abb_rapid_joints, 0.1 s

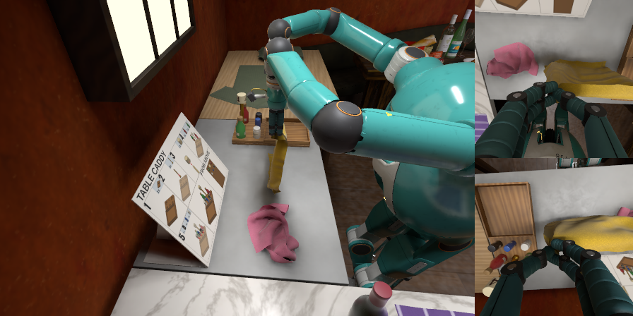R joints 110 71 -79 102 109 -92 -35, 465 -212 263, -1 1 -100, 0 100 1, 0, tips 0 -8 145, 12 4 147, -12 -3 145. L joints 110 36 -68 85 -79 99 -16, 467 -1 263, -2 -1 -100, 0 -100 1, 0, tips 0 7 145, 12 -2 146, -12 -3 146. Torso joints 462. Base. Camera 484 719 711, 11 -78 -61, -99 -11 -4
T_ROB_R: MoveAbsJ [110.3,71.0,-78.7,101.9,108.9,-91.9,-34.7], vmax, fine, tool0;
T_ROB_R: g_MoveTo 0.0;
T_ROB_R: Set_thumb [0.0,-7.6,145.0];
T_ROB_R: Set_index [11.5,3.9,147.2];
T_ROB_R: Set_middle [-11.5,-3.0,145.2];
T_ROB_L: MoveAbsJ [110.4,36.2,-67.7,84.9,-78.5,98.9,-16.1], vmax, fine, tool0;
T_ROB_L: g_MoveTo 0.0;
T_ROB_L: Set_thumb [0.0,6.9,144.8];
T_ROB_L: Set_index [11.5,-2.1,145.7];
T_ROB_L: Set_middle [-11.5,-2.7,145.6];
Set_torso [462.2];
Set_base [0.0,0.0,0.0];

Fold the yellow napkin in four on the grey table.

T_ROB_R: MoveAbsJ [113.1,65.6,-79.5,90.8,109.3,-95.1,-39.4], vmax, fine, tool0;
T_ROB_R: g_MoveTo 0.3;
T_ROB_R: Set_thumb [0.0,6.7,137.7];
T_ROB_R: Set_index [11.5,-10.3,140.8];
T_ROB_R: Set_middle [-11.5,-11.6,140.6];
T_ROB_L: MoveAbsJ [112.9,34.1,-67.7,73.8,-78.7,101.7,-24.1], vmax, fine, tool0;
T_ROB_L: Set_thumb [0.0,-6.9,137.6];
T_ROB_L: Set_index [11.5,6.9,140.7];
T_ROB_L: Set_middle [-11.5,7.3,140.8];
Set_torso [463.1];
